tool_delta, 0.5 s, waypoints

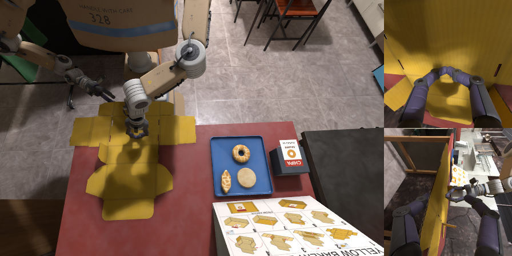R -333 766 442, 86 10 -49, 9 -99 -5, 66, tips 0 -42 146, 0 41 147. L -211 783 267, -19 97 -16, 98 20 1, 0, tips 0 3 143, 0 -6 146. Base. Camera 800, 4 93 37, 100 -5 0

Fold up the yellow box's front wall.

R479561512512508499490t500501500i500500500 L502502505499500500500t500482490i500535477 B500500500
